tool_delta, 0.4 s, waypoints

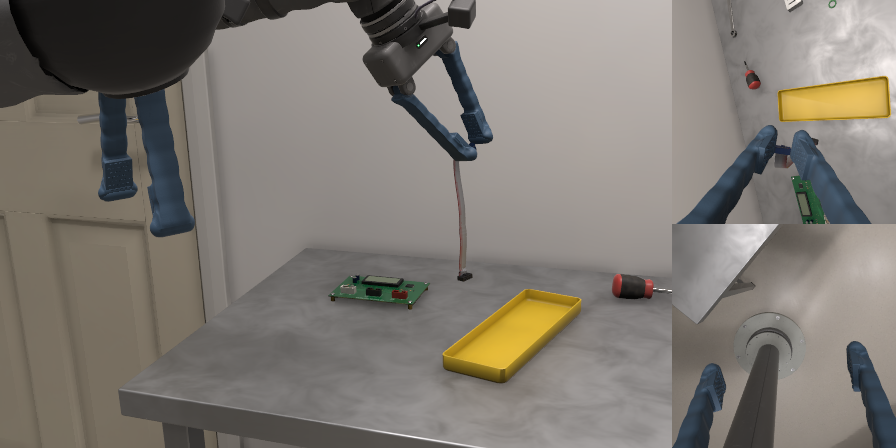R -173 188 718, 0 100 0, 51 0 -86, 124. L 147 212 1018, 51 84 16, -66 51 -56, 16. Camera 459, -1 29 96, 100 5 0

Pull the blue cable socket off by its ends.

L508470529516510554485
